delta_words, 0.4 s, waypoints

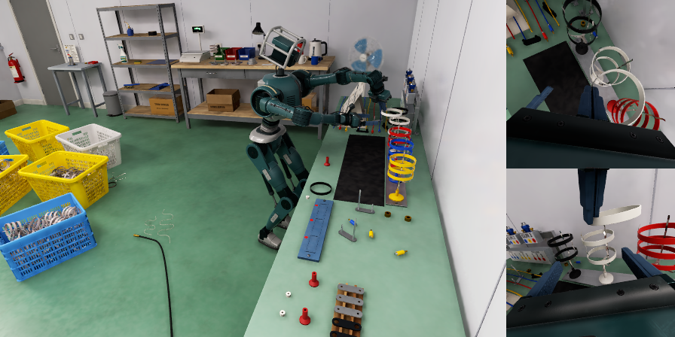R 623 674 1766, 99 8 8, 8 0 -100, 110. L 677 608 1753, 42 87 25, 51 0 -86, 1. Base. Camera 887, -3 47 88, 100 6 0

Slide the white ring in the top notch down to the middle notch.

R right 104 down 13 near 17 L right 69 down 11 away 42 tipaway 0 close 1 B500500501
